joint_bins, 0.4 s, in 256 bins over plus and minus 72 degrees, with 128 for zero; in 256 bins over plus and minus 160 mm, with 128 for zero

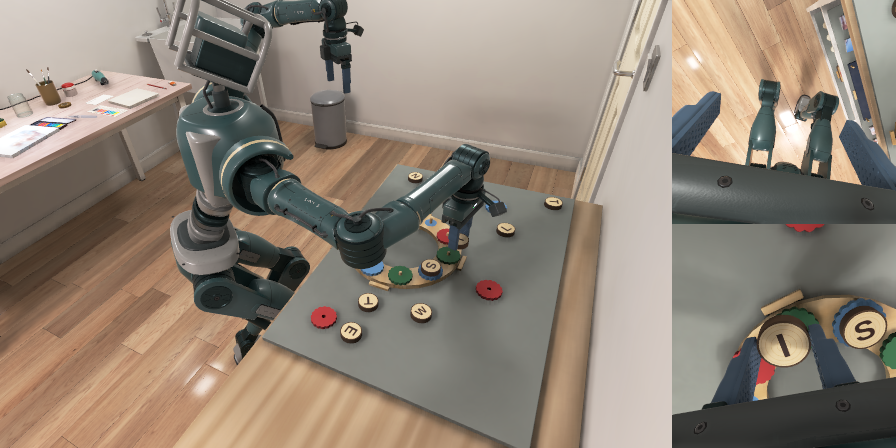R joints 91 75 -83 92 -89 98 -98, 440 -449 88, 0 1 -100, -90 -43 0, 45. L joints 137 32 -105 95 -50 98 -119, 397 127 294, 0 0 -100, 0 -100 0, 110. Torso joints 255. Base. Camera -98 -1064 760, 28 74 -62, 91 -40 -7

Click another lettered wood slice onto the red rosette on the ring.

128 119 128 129 128 128 127 85 128 128 128 128 128 128 128 255 128 128 128 128
